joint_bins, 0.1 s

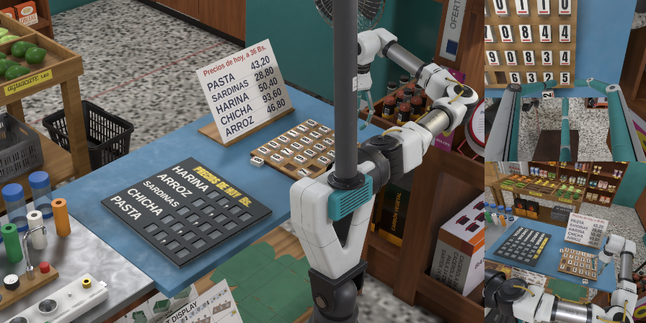R joints 84 90 -66 88 -91 101 -65, 439 -575 103, 0 0 -100, -46 -89 0, 41, tips 0 -27 200, 23 14 200, -23 14 200. Torso joints 254. Base. Camera -830 1106 1383, 60 -56 -57, -67 -74 1

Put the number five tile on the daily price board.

126 129 127 128 128 125 128 59 128 128 128 128 128 128 128 128 128 128 128 128 128
